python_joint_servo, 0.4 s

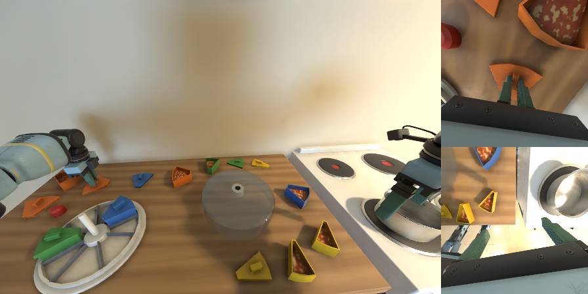R joints 149 62 -114 108 -72 94 15, 448 -351 197, 1 -1 -100, 45 -89 1, 110. L joints 102 56 -79 41 84 -87 92, 549 620 21, 0 0 -100, 95 30 0, 12. Torso joints 443. Base. Camera 180 13 479, 84 13 -53, 15 -99 0
right.servo_j([2.597, 1.088, -1.987, 1.878, -1.265, 1.639, 0.270])
right.gripper.move(0.110)
left.servo_j([1.780, 0.972, -1.382, 0.713, 1.473, -1.519, 1.613])
left.gripper.move(0.012)
torso.move(0.443)
base.move(0.000, 0.000, 0.000)

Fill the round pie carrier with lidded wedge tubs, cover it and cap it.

right.servo_j([2.600, 1.091, -1.986, 1.880, -1.264, 1.641, 0.270])
left.servo_j([1.806, 0.992, -1.377, 0.776, 1.462, -1.554, 1.656])
left.gripper.move(0.000)
